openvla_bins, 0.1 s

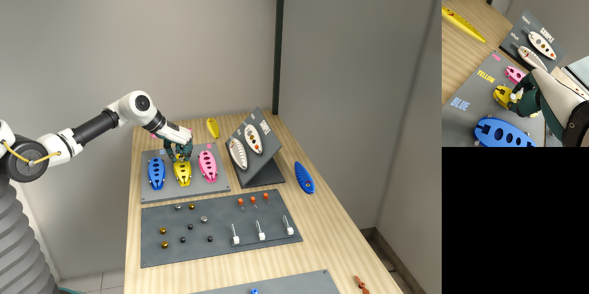R -121 33 1101, 4 84 53, 99 -12 11, 12, tips 15 27 124, 15 63 126, 6 44 65, -10 42 58, -22 42 52. Base. Camera 646, -4 -85 -53

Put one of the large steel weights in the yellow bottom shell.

128 128 128 128 128 128 48 128 130 128 128 129 127 128 127 128 128 126 132 128 129 127 128 128 128
